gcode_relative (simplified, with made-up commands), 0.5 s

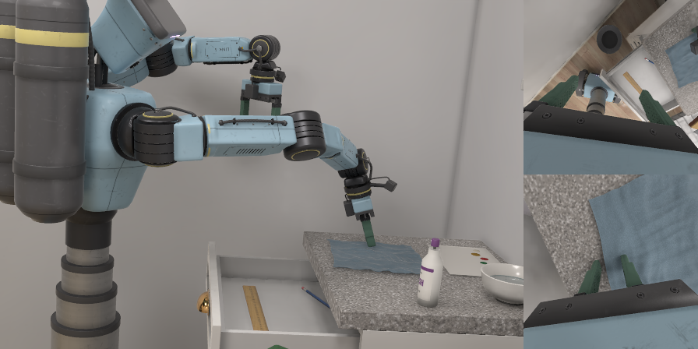R 644 -313 818, 23 -23 -95, -69 -72 0, 36. L 486 -20 1072, 0 0 -100, 0 -100 0, 110. Camera -844 -1512 1380, 66 72 -21, 75 -66 8

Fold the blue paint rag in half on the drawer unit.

T1 G91 G1 X0.0 Y-0.1 Z-1.6
